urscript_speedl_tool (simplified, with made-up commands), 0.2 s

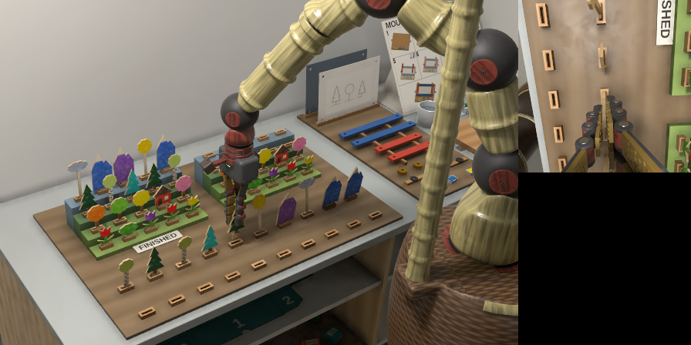R -9 1064 1441, 0 100 -1, -58 1 82, 3. Base. Camera 1155, 2 55 84, 100 -4 0

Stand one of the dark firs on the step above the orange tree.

speedl(in_tool([-0.021, 0.052, -0.165, 0.00, 0.00, 0.00]), a=5)
rq_move(255)
set_base([0.000, 0.000, 0.00])
